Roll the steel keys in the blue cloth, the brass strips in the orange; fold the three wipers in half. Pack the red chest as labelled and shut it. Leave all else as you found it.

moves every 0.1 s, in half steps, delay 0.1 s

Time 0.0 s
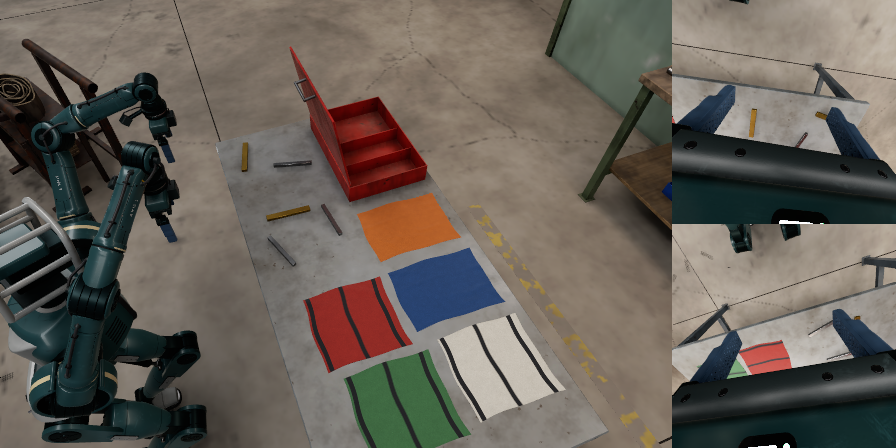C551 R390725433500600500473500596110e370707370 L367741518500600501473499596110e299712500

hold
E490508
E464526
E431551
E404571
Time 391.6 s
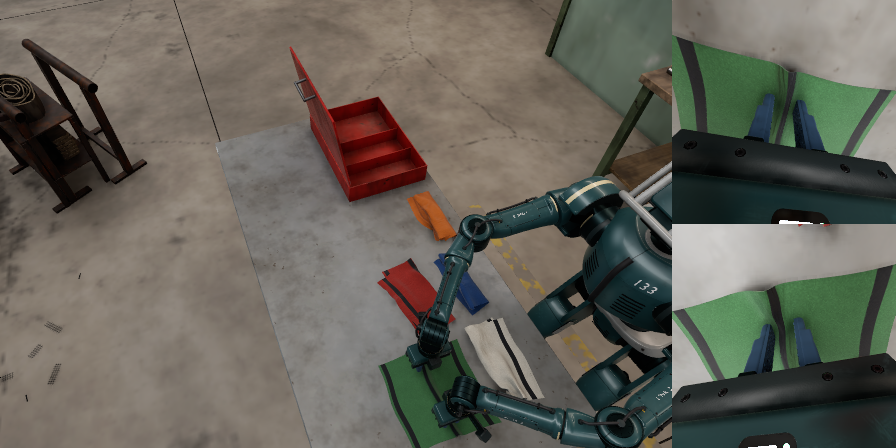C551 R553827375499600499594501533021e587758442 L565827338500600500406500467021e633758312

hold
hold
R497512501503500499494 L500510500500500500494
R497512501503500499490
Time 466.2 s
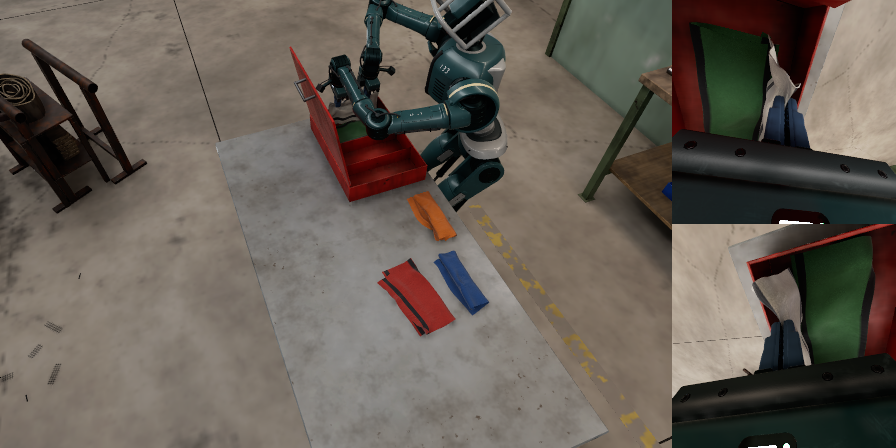C551 R525799649493597521532523408002e539736711 L495799638492597522468477592003e530760559

R502518494504500502500 L502518494e502506484
R504512490 L504512490504500500500
R506508484502500500500 L506508484
R508508478502500500500 L508508478502500502500
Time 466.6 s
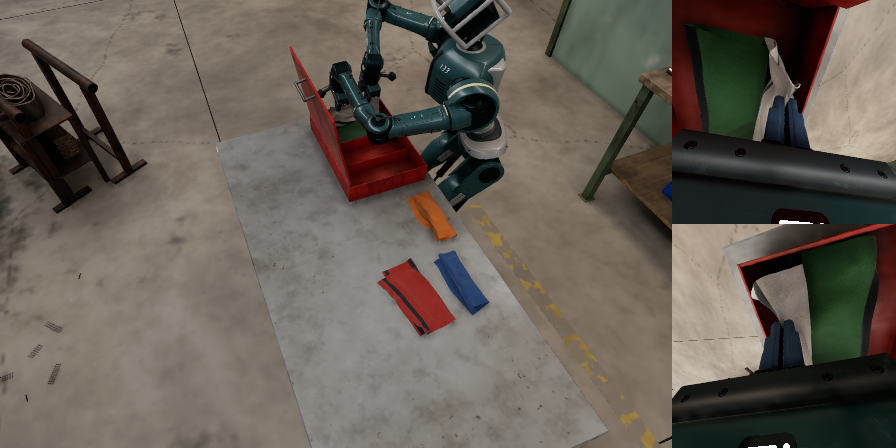C551 R526803648491597524532525409002e537737708 L495803636492597525468474591003e531762555

R510506472504500502500 L510504472502500502500
R510502472 L510504472504500500500
R506500482502500500500 L506502482
hold
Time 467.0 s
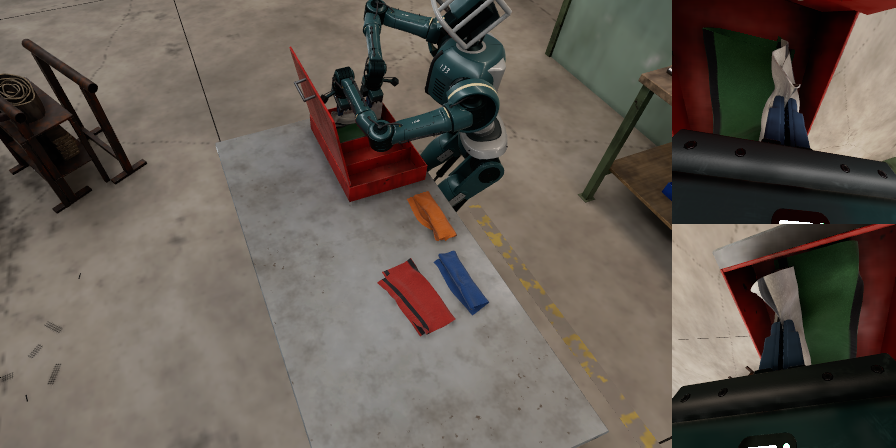C551 R528804642491596526532528409002e535738702 L497804630491596527468472590003e532764548

hold
hold
hold
hold
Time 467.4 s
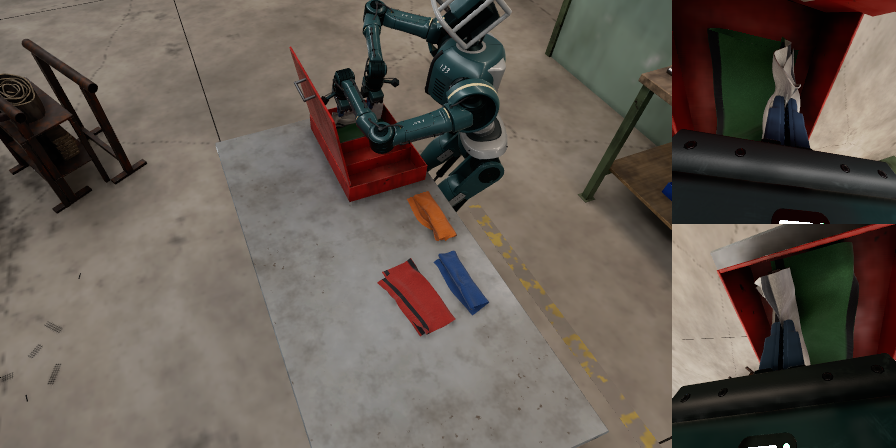C551 R528804642491596526532527409002e535738702 L497804630491596527468472591003e532764548

R500500500
hold
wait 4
R500500498 L500500498
R504502490502500502500 L504504490502500502500
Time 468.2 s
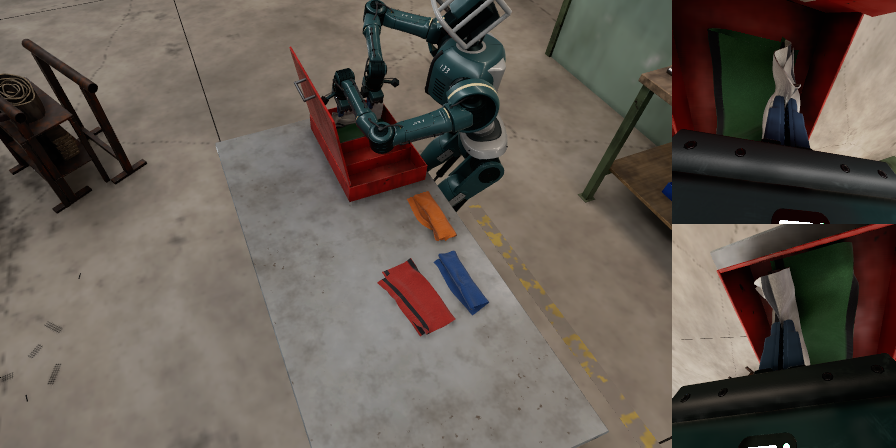C551 R528804642491596526532527409002e535738702 L497804630491596527468472591003e532764548

R508506482504500502500 L506506480504500502500
R508510478504500502500 L508508476504500502500
R508510476504500502500 L508510478504500502500
R508510478504500500500 L508512480504500502500
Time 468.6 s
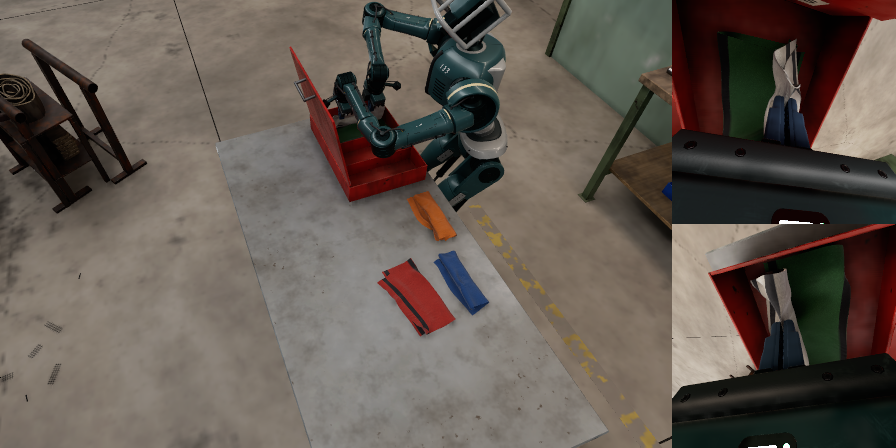C551 R529806637489595529532530410002e533738695 L499806626489595529469469590003e534766542

R508512478504500500500 L508512478504500500500
R508514478506500502500 L508512478506500500500
R508514478 L506514478506500502500
R508514478504500502500 L508516478504500502500
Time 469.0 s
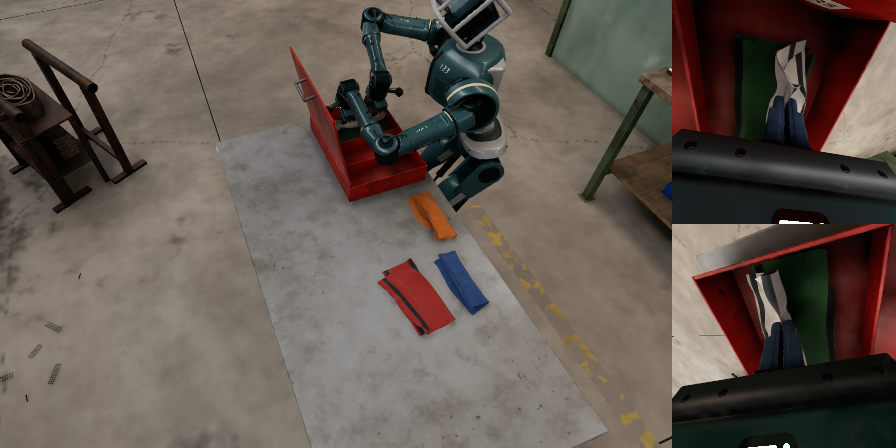C551 R531808633489594532531534411002e531740688 L500808622489594532469466589003e537769535

R508516478504500502500 L508516478504500502500
R508518480504500502500 L506516478504500502500
R506518480504500502500 L506518480504500502500
R506518482504500500500 L506518482504500500500
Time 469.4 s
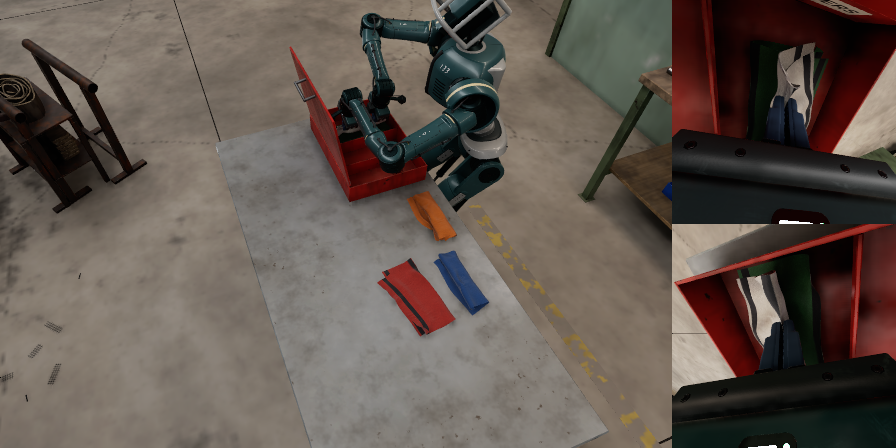C551 R533813627487593535531537412002e530742681 L502812616487593536469462587003e540771529

R506518482504500500500 L506518484504500500500
R506518484 L506520484
R506520484502500502500e500508476 L506520484502500502500
R506520486502500502500e502504472 L506520486504500502500
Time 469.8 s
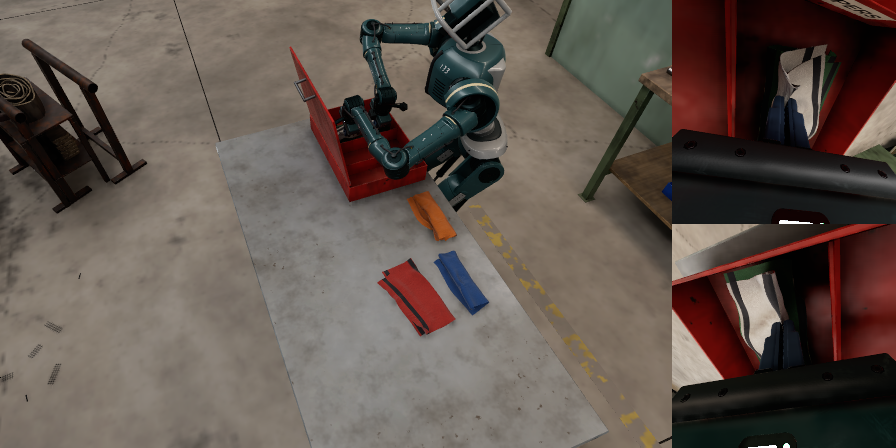C551 R534817624487592537530539413002e530745675 L503817613487592538470460587003e544774525

R506518488504500502500e502508476 L504520486e514506482
R502510492502500500500e500508488 L502510492
hold
hold
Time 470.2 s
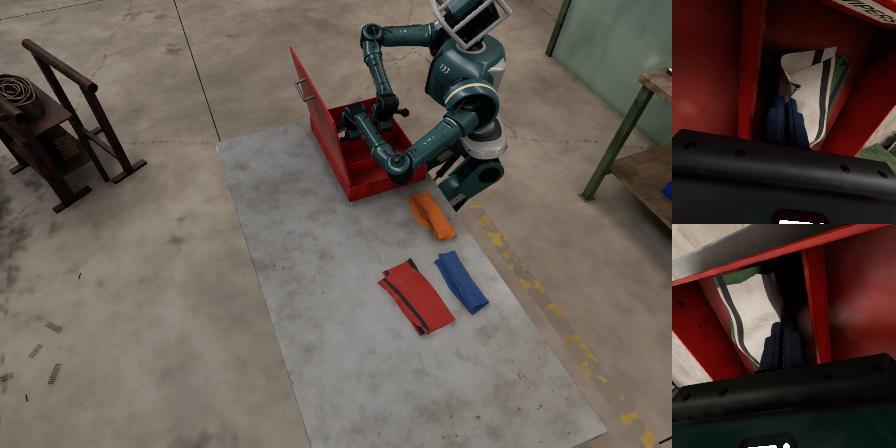C551 R535819622487591538530541414002e530746672 L504819611486591539470459586003e545775523

hold
L500500500
R502502500 L500502500
R502510496498500500500 L502510496
R502516494496500498510 L502518494498500500510
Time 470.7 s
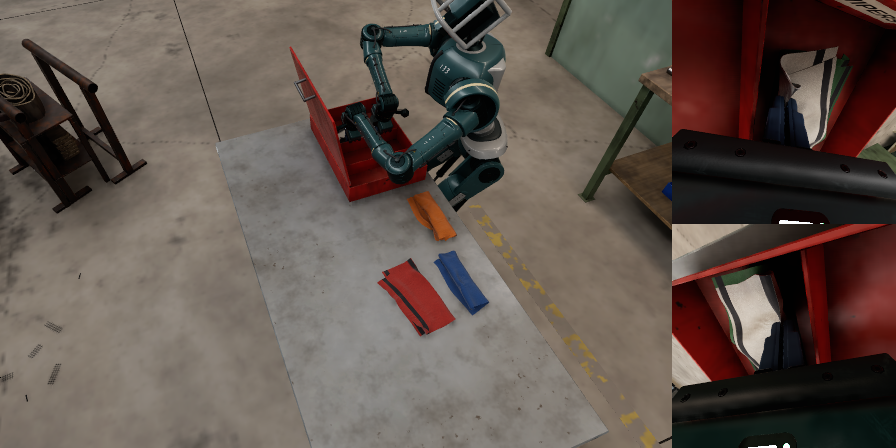C551 R535821621487592537530539413002e530747672 L504821610487591538470459586003e546775523

R502512496498500498507 L500512496496500500507
R500504500498500500513 L498504500496500500512
R498498502498500500500 L500498502
R500494502496500498507 L500494502498500498507
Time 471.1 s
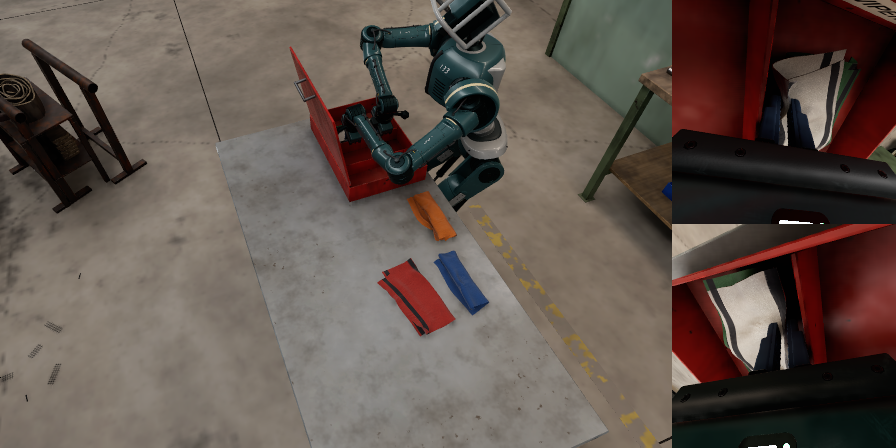C551 R535822622487593536531538413016e530748673 L504821611487592536470461587016e545775524

R502488496492500496500 L502488496492500496500
R502478496486500496500 L502478492486500494500
R502468496484500494500 L502468494482500494500
R504460498482500494500 L502460496482500494500
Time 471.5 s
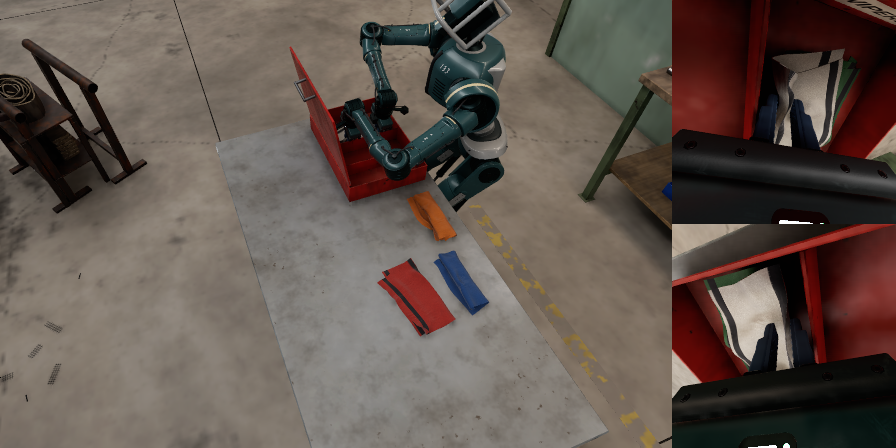C551 R535817621491596527532529410017e530746678 L504817609490596528468471590017e542771527

R506456500480500494500 L500456498480500494500
R504456504480500492500 L498454502480500492500
R502452508480500492500 L496452508478500492500
R502452510480500492500 L494452508480500494500
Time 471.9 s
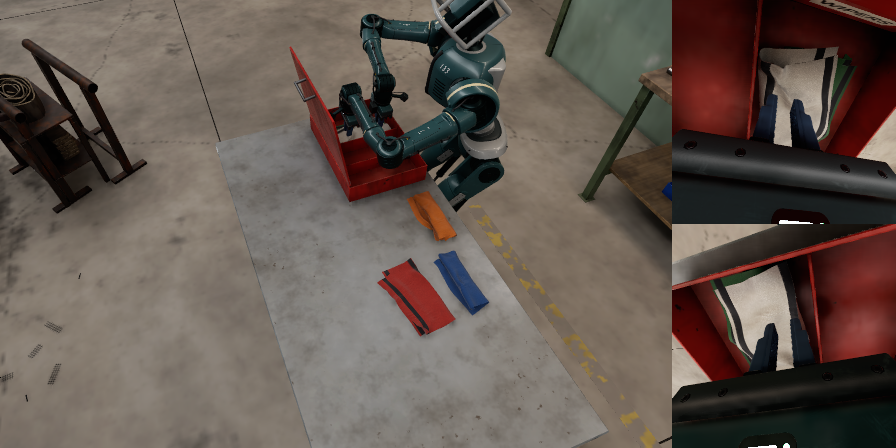C551 R536805622496599510533511406017e531743690 L504805610496599511467489594017e536764535

R502470508 L496468506488500496500
R500490504
R500500500500500500500
R500500500
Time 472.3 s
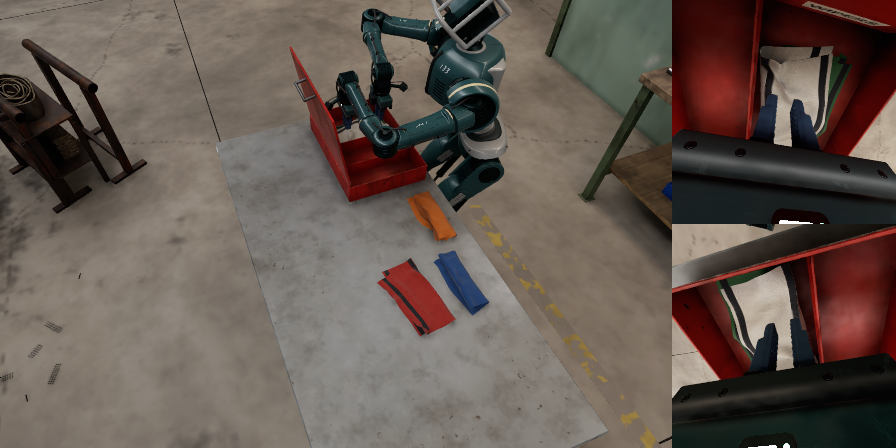C551 R536803623497600507534507406017e532742694 L504803610497600507467492594017e534760539

R500496504500500500505 L502496500500498500505
R502474516498490498500 L504476498498490498500
R506452530496478498507e514472542 L506452498496478498504
R508442538494472498500 L508440500494474496500
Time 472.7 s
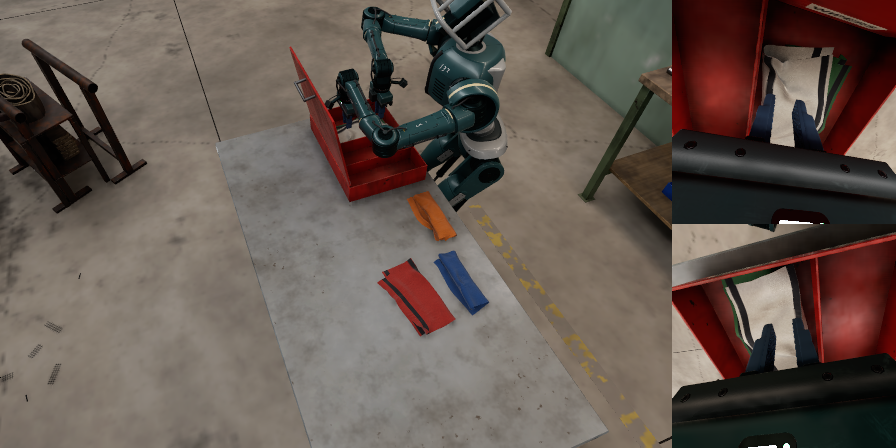C551 R537797626498600505541505409026e534739699 L504797610498600506459494591026e533758539

R508440538494472496504 L508438498494474496504e494460510
R506440538496474496500 L506440496494472496500
R506444534496476498500 L506446496494474498500
R504466520498484498500 L504466498496484498500e502442500
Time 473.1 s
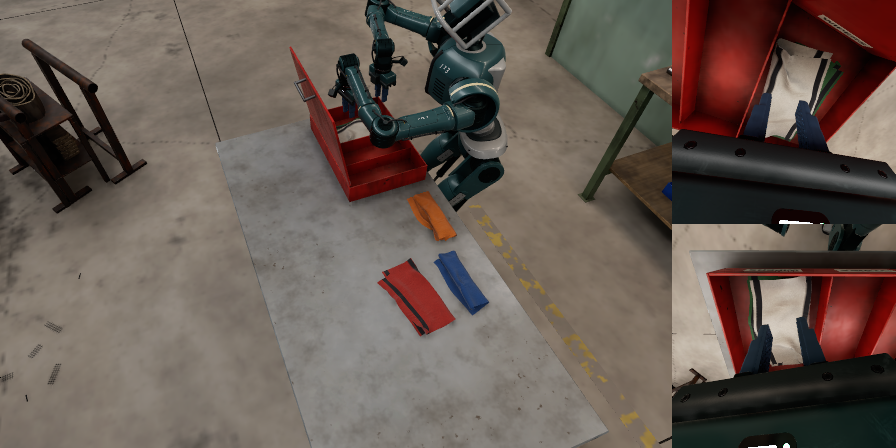C551 R539783635499600500560500420030e538735710 L506783610499600501440499580030e532750542

R500490508
hold
L500502500
hold
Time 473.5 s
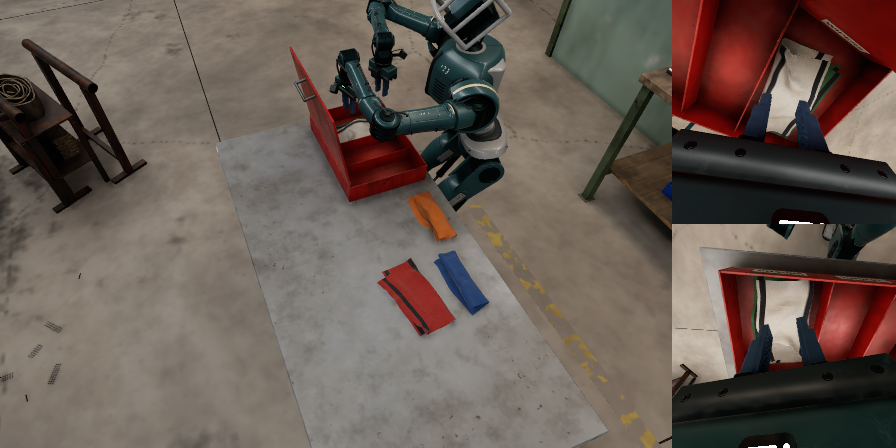C551 R539783635500600500561500421030e539735711 L506783610500600500439500579030e533744541

B499502500
B498505500
B497509500
B495512500
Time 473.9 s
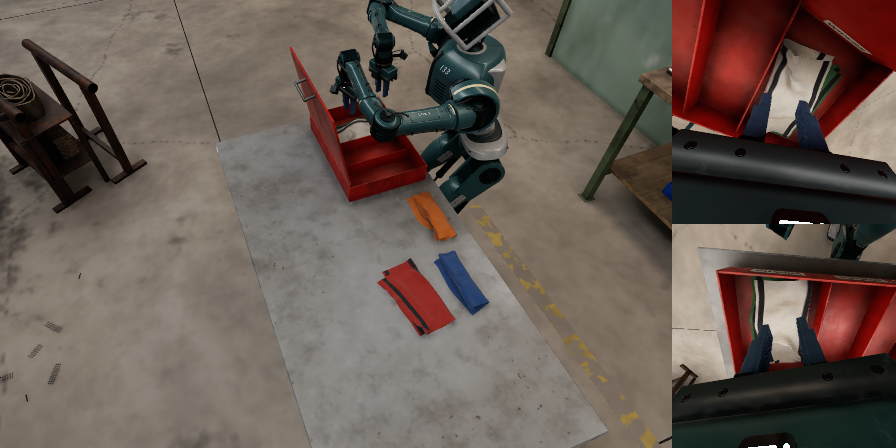C551 R540783633500600500561500421030e540735708 L507783607500600500439500579030e533744539

B494515500
B493519500
B492522500
B490524500
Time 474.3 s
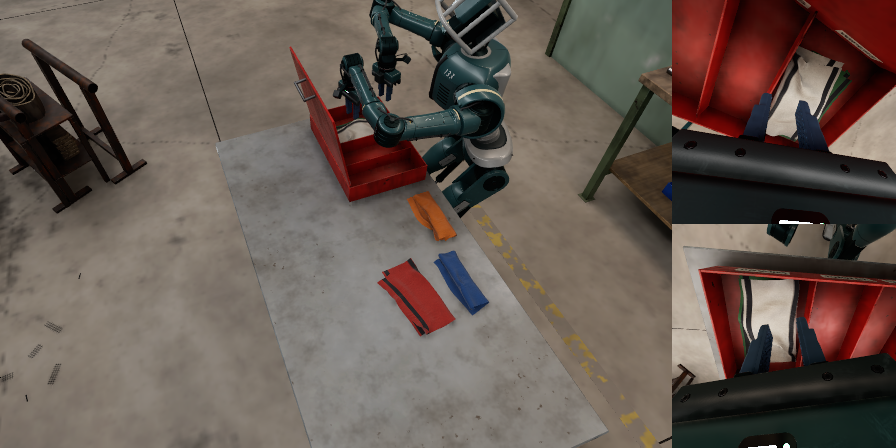C551 R542783625500600500561500421030e543735700 L510783600500600500439500579030e536744531

B489527500
B488530500
B488532500
B487533500
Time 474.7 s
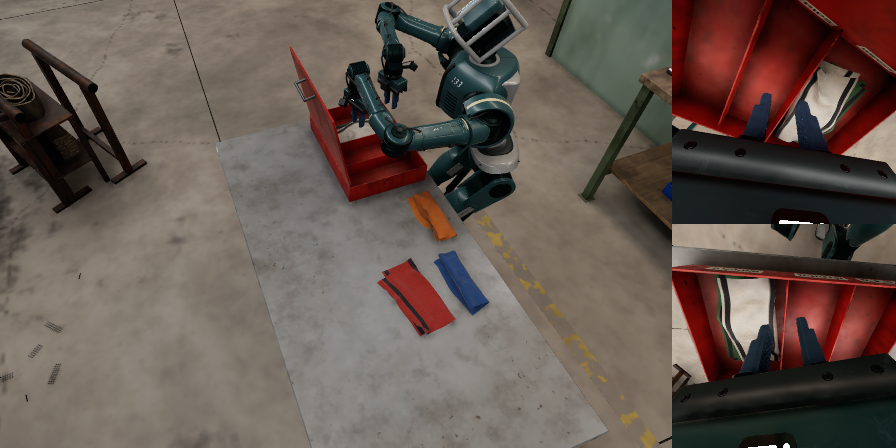C551 R548783612500600500561500421030e548735687 L515783586500600500439500579030e541744518

B486535500
B486536500
B486537500
B485538500
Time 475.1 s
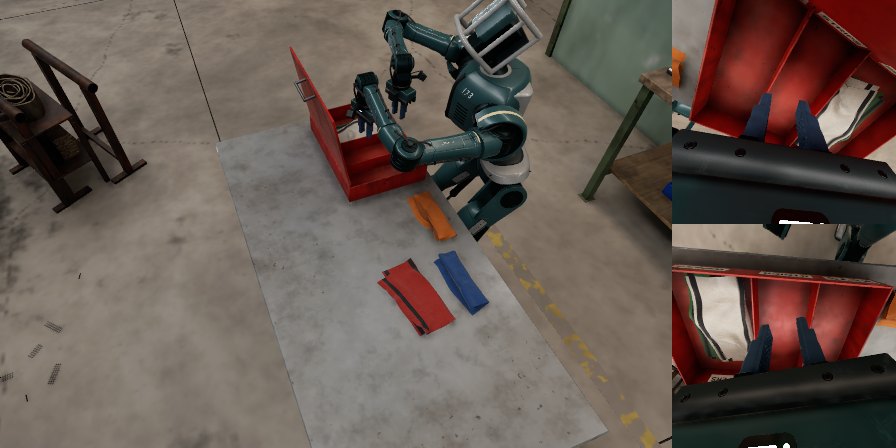C551 R554783596500600500561500421030e554735671 L521783571500600500439500579030e548744502

B485538500
B485538500
B485538500
R500500500 B485537500
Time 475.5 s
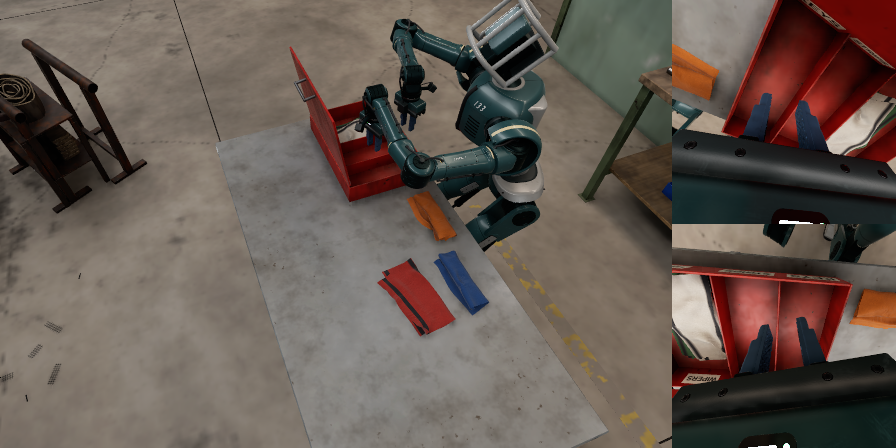C551 R560783579500600500561500421030e560735654 L528783554500600500439500579030e554744485

B486536500
B487535500
B487534500
B488532500
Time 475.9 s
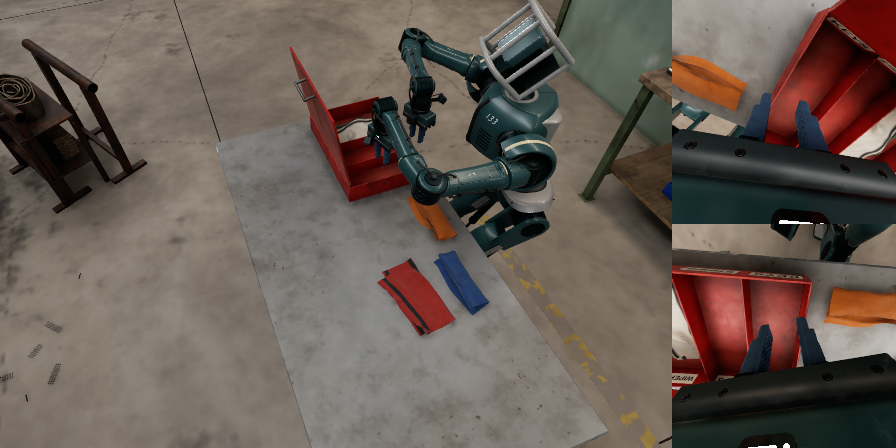C551 R567783562500600500561500421030e566735639 L534783536500600500439500579030e560744469

B489529500
B489526499
B490524499
B492522500
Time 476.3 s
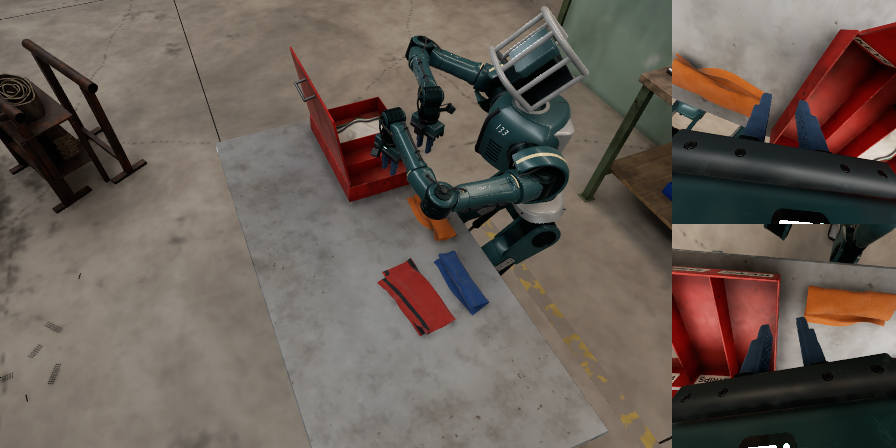C551 R571783552500600500561500420030e571735627 L539783526500600500439500580030e565744458

B493518501
B494515500
B495512500
B497508500
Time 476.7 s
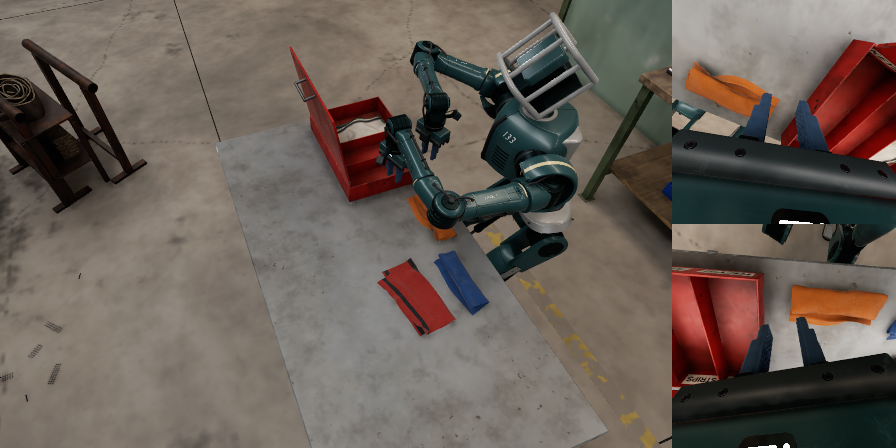C551 R574783544500600500561500421030e574735620 L541783518500600501439499579030e567744450

B498505500
hold
B500503503
B499508507
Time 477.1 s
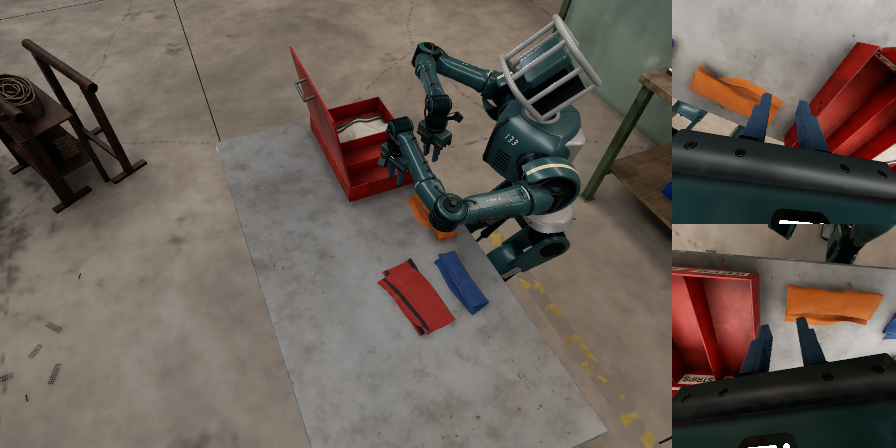C551 R574783542500600500561500421030e574735618 L542783516500600500439500579030e568744449

B498513511
B497518515
B497522520
B496526523
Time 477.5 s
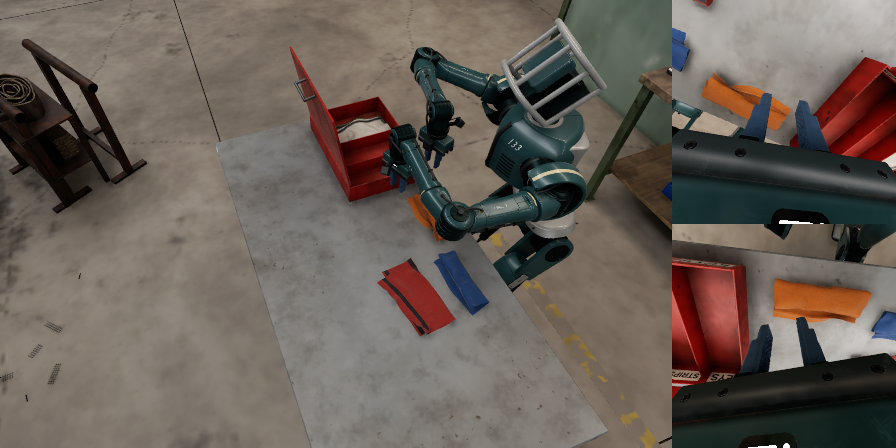C551 R575783532500600500564500424030e571735607 L543783504500600500436500576030e573744437

B495530525
B495532527
B495534530
B495535531
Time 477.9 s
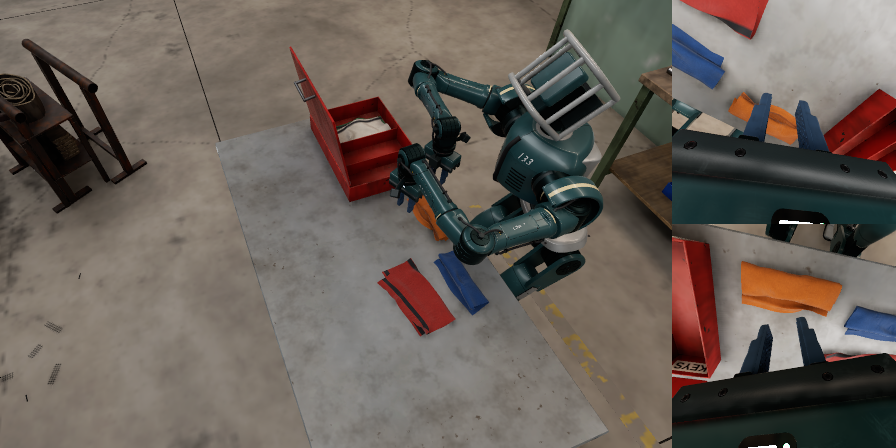C551 R577783511500600500571500429030e567735585 L548783481500600500429500571030e583744417

B494536531
B494536531
B494536531
B495534530
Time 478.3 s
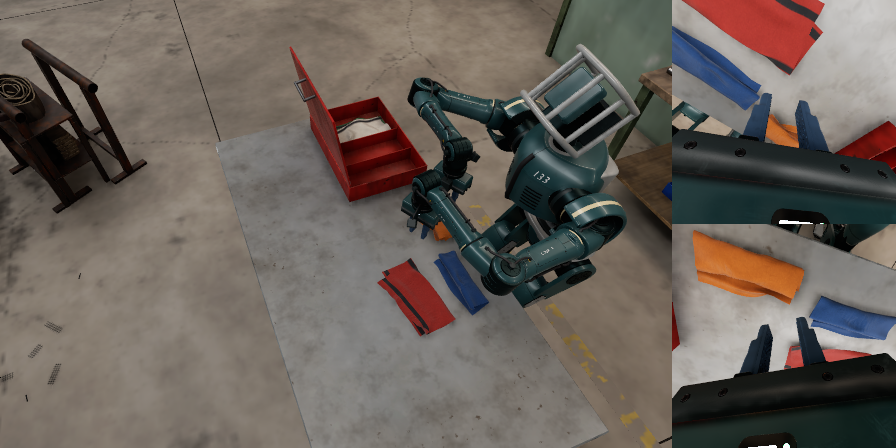C551 R583783484500600500578500437030e565735560 L557783452500600500422500563030e597744394

B495532528
B495529526
B496526523
B497522520
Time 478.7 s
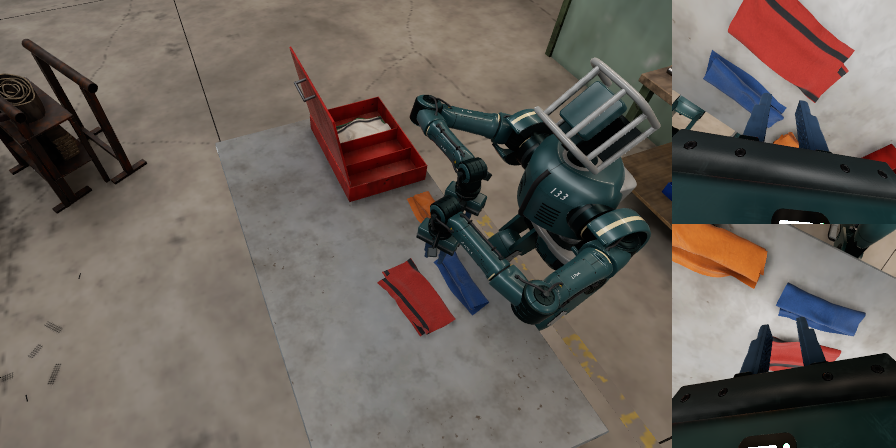C551 R588783466500600500582500443030e565735540 L565783432500600501418499557030e610744377

B497518516
B498514512
B499509507
B500504503
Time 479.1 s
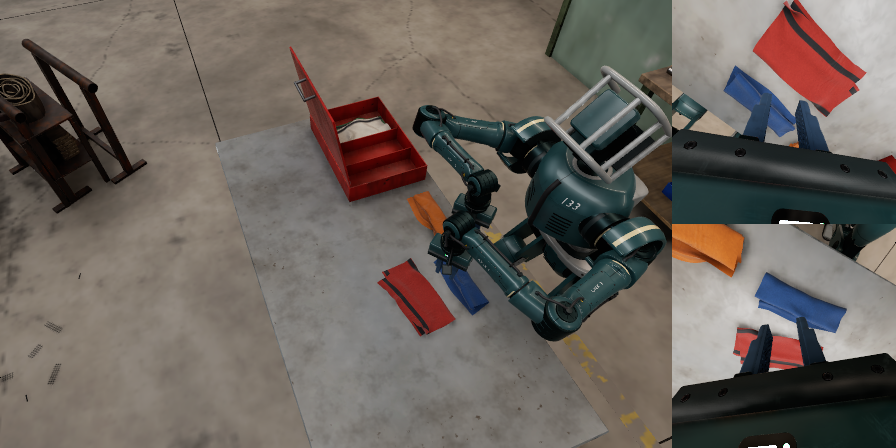C551 R591783459500600500584500446030e565735530 L569783424500600501416499554030e617744369

hold
hold
hold
hold
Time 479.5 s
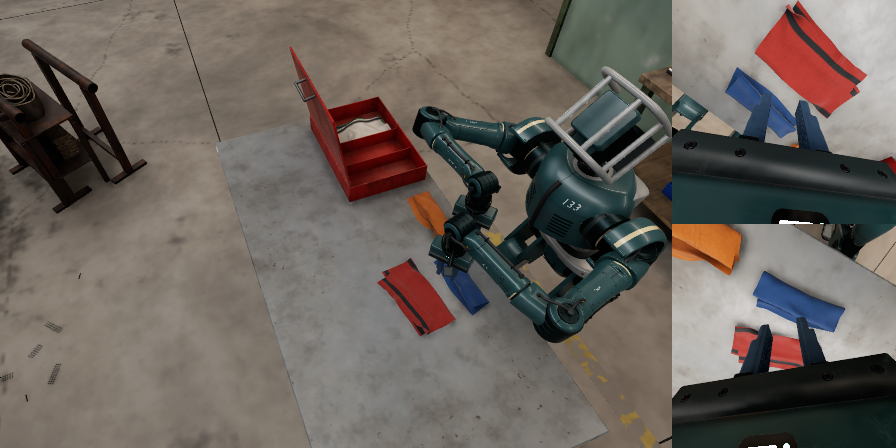C551 R591783459500600500584500446030e565735530 L569783424500600500416500554030e617744369

R480508503500486500500 L498508493500486500500
R458516504500474500500 L495516485500474500500
R452520504500470500500 L493520483500470500500
R452522502500470500503 L497520484500470500503
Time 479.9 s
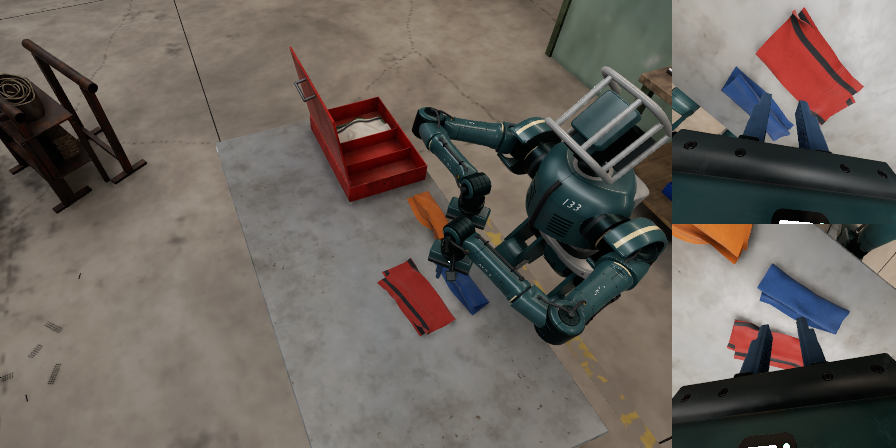C551 R584786460500600500592500460030e565738532 L568786421500600500408500540030e618746367

R454522503500468500500 L500522487500468500500
R457522501500468500500 L500524487500468500500
R460524500500470500500 L500524489500470500500
R462524499500470500500 L501524492500470500500
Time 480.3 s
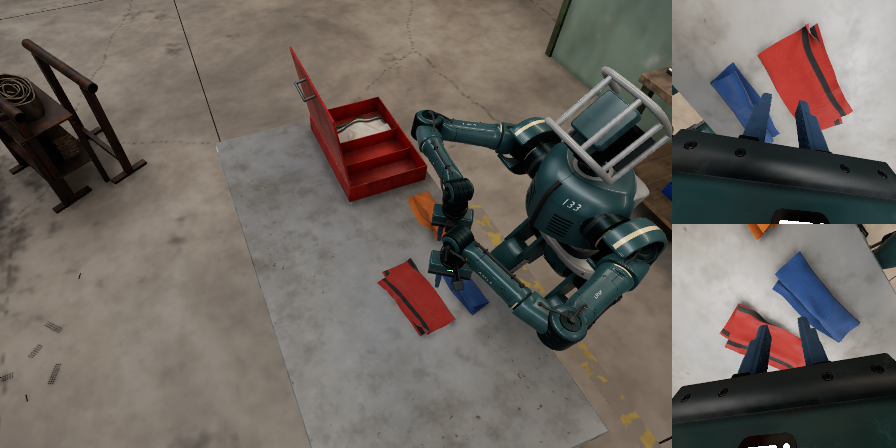C551 R574791460500600500598500483033e565743535 L568791419499600500401499517033e620748365

R463524495500468500500 L499524496501470498500
R464526493500468500500 L501526498499470497500
R465528491499470502500 L503528499498470499500
R469528493499472502503 L504528501500470500503e504506495
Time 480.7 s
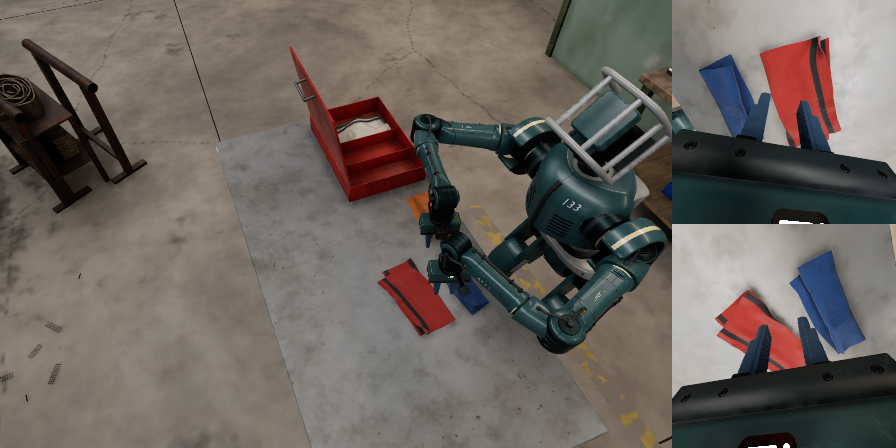C551 R565797458500600500600500509033e564746534 L569797418500600500400500491036e620751365

R469530491500470500500e498512493 L506528502500470500500
R469532491500470500500e498510493 L508530503500472500500
R471532492500472500500 L511534504500472500500
R473534492500472500500 L513536505500470500500
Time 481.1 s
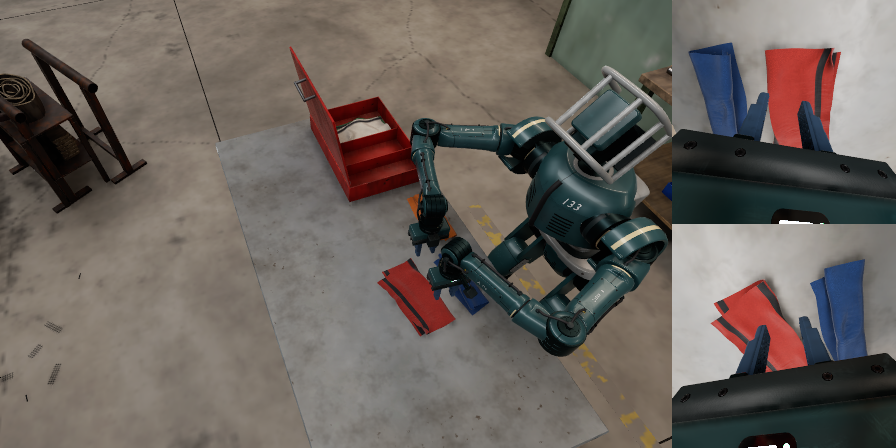C551 R559804457501600500595499531036e564749532 L571804419500600500405500469036e621753364

R474534490500470500500 L514534507500470500500
R477534492500472500500 L514532507500474500500
R486520497499484502500 L509520503500484500500
R496506499499494502500
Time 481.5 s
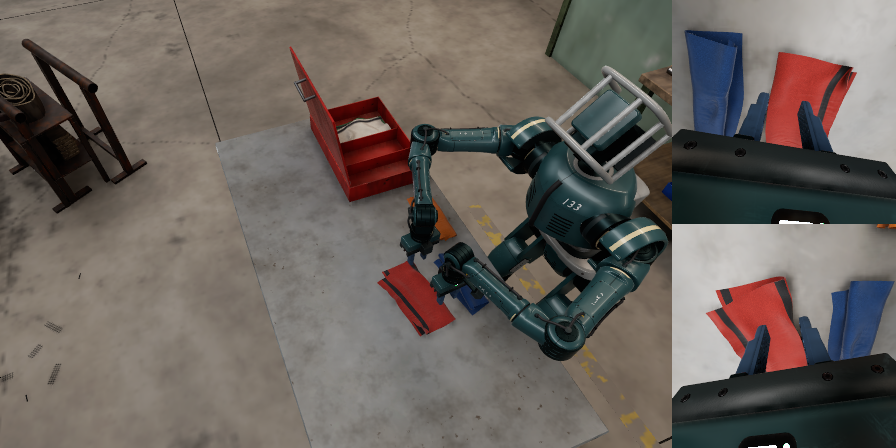C551 R555810455500600500589500546036e564753530 L573810420500600500411500454036e622757363

hold
hold
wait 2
L499498502
R500498500
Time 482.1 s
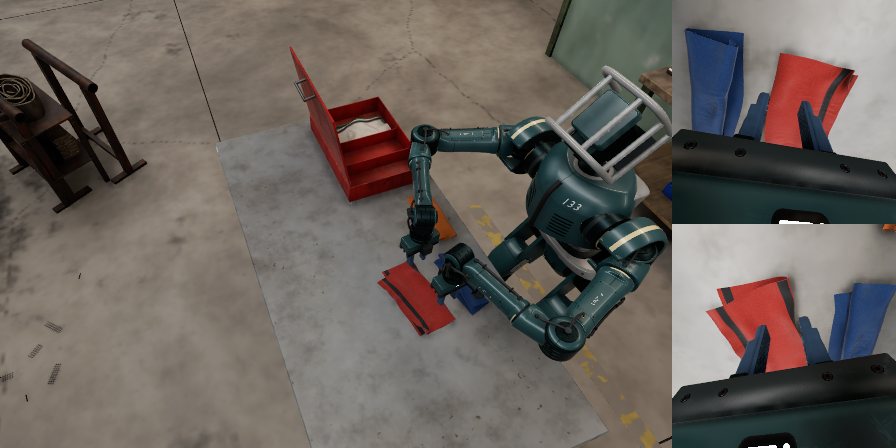C551 R555810455500600500589500546036e564753530 L573810420500600500411500454036e622757363

hold
hold
hold
R501522503 L503522503499502502500
R502544505500498500497 L504544506499504504500
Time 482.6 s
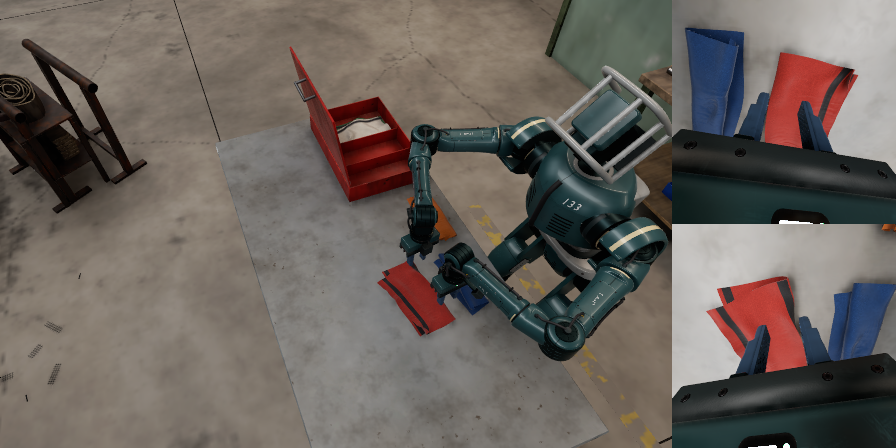C551 R555811455500600500589500546036e564753530 L573811420499600500411499455036e622758363

R502550505 L504550506499504504500
R503546503500498500500 L503546503499504504500
R502542501 L502544501
R500538500 L500540500
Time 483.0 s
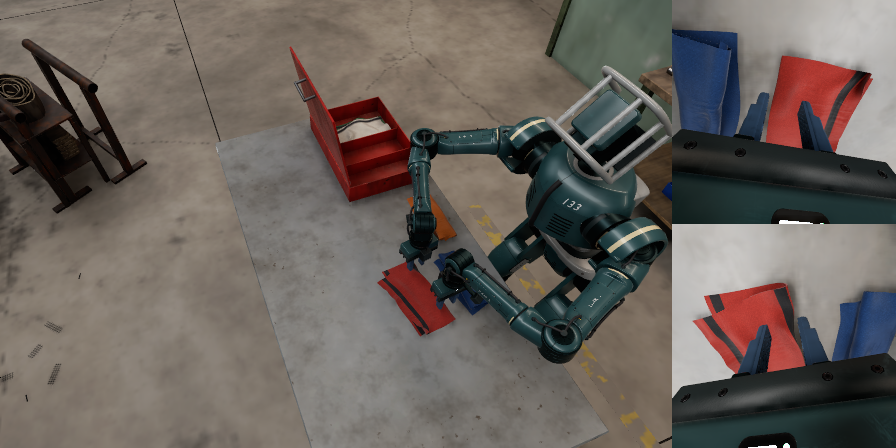C551 R555821456500600500588500547033e564759530 L574821421497600499410497457036e622763364

R500526500 L500528500
R500514500 L499516502
R500508500e499496497 L500510500
R500506500 L500508500
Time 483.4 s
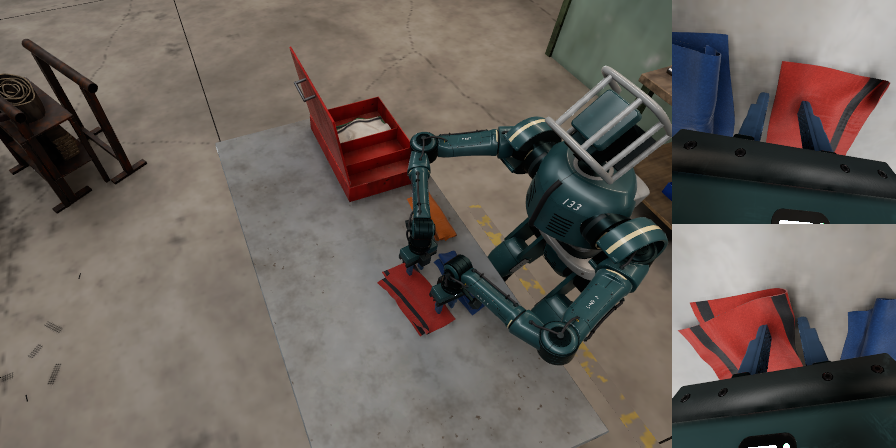C551 R555826456500600500588500547033e564760530 L574826421497600499410497457036e622765364

hold
hold
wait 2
R500502500 L500502500
R502502501500500500494 L500506500500500500493
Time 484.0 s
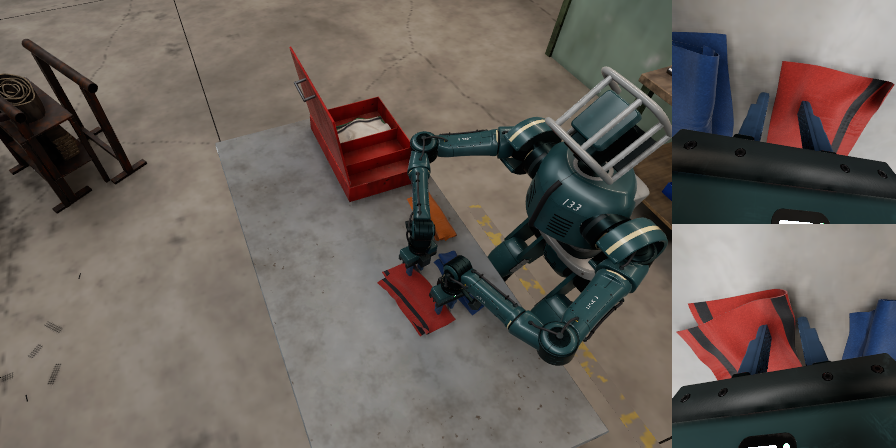C551 R555826456500600500588500547033e564760530 L574827421497600498410497457036e622766364

R502502501
R502502501500500500492 L498504499500500500492
R504502501 L496504499500500500492
R505500504500500500492 L495504496
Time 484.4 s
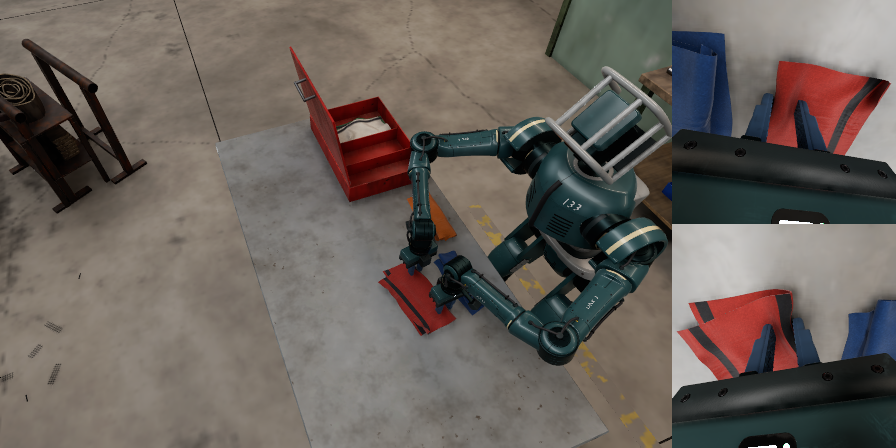C551 R556826456500600500588500547018e564760530 L573827421496600498410496457022e622766364

R505500504 L495504496501500498494
R505500504501500498495 L493504495
L493506495500500500494
R503502503500500500497 L493504495
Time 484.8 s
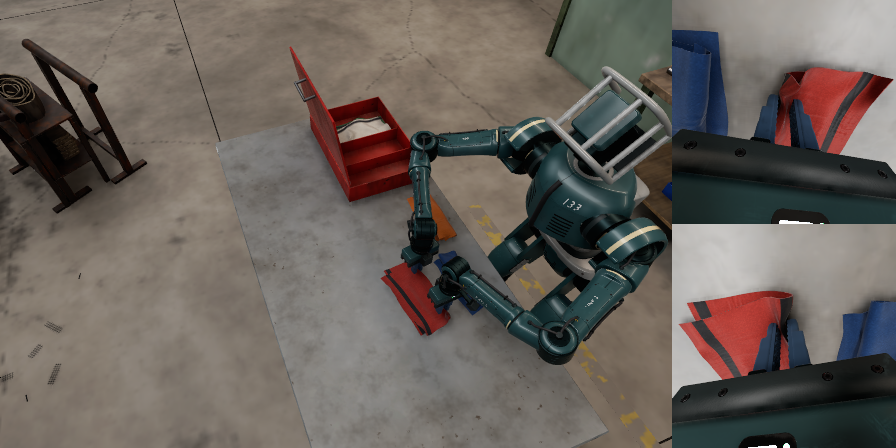C551 R557826457500600500588500547010e564760531 L571827420496600498410496457011e622766365

R505502504 L495504496501500498497
R505504504500500500497 L492504497
R503504503 L493504495500500500497
R502508505503500499497 L495504496
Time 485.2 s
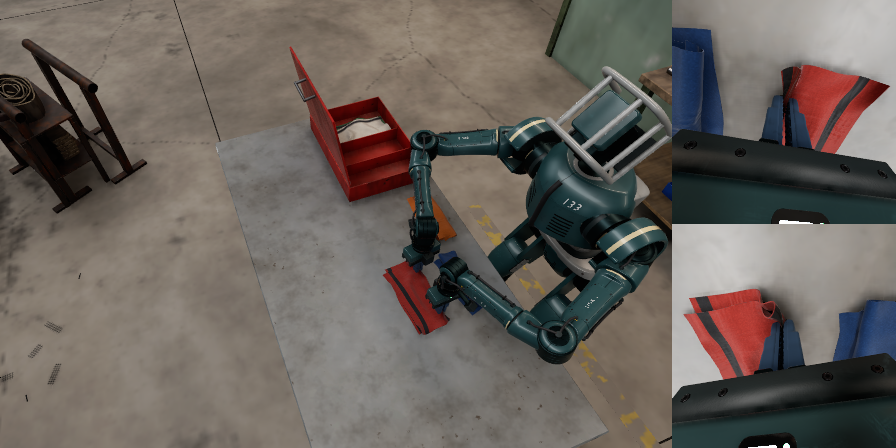C551 R558826457500600499588501548002e564760532 L570827420497600499410497457002e622766365

hold
hold
L499504496500500500497
hold
R501506503501502498500
